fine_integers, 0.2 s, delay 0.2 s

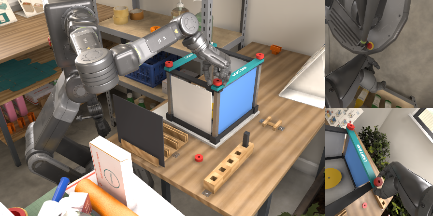R 391 -487 1068, 1 -1 -100, 89 -46 1, 19, tips 14 23 125, 15 70 125, 7 45 63, -10 42 56, -22 41 51. L 55 308 389, 14 72 -68, -8 69 72, 27, tips 15 -17 124, 15 -76 126, 7 -44 74, -10 -40 66, -21 -39 59. Base. Camera -69 -1364 1629, 24 79 -56, 95 -32 -5
39107,-48682,106820,26741,16248,56,1887,1398,2343,12454,1496,6981,12545,673,4480,6299,-993,4215,5641,-2197,4145,5107,5490,30840,38872,-308,27381,11767,2719,1517,-1742,12423,1536,-7569,12554,661,-4353,7363,-1003,-4045,6586,-2123,-3895,5939,0,0,0

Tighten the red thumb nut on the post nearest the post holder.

39227,-48750,106895,18663,25127,384,2015,1508,2212,12454,1493,7061,12549,672,4387,7261,-989,4012,6344,-2087,3905,5536,5517,30845,38861,-298,27390,11771,2695,1526,-1720,12423,1490,-7498,12577,662,-4354,7373,-996,-4037,6514,-2093,-3889,5945,-1,1,-2
